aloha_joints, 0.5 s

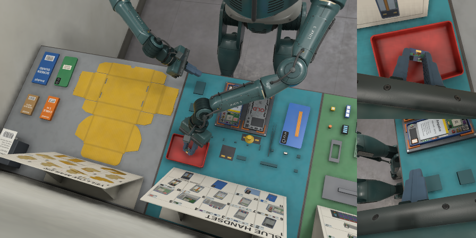R joints 31 85 -53 132 -70 46 -59, 298 -189 96, 3 70 -71, 100 -5 0, 0. L joints 70 -12 -89 50 47 -55 45, 586 -167 32, 51 -26 -82, -46 -89 0, 24. Torso joints 376. Base. Camera 830 98 1178, -28 -27 -92, -24 95 -20
[1.227, -0.213, -1.546, 0.877, 0.825, -0.963, 0.788, 0.22, 0.535, 1.487, -0.931, 2.305, -1.222, 0.801, -1.035, 0.00, 0.376, 0.000, 0.000, 0.000]

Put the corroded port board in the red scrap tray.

[1.204, -0.224, -1.553, 0.848, 0.810, -0.937, 0.786, 0.31, 0.534, 1.487, -0.932, 2.304, -1.221, 0.801, -1.036, 0.00, 0.376, 0.000, 0.000, 0.000]
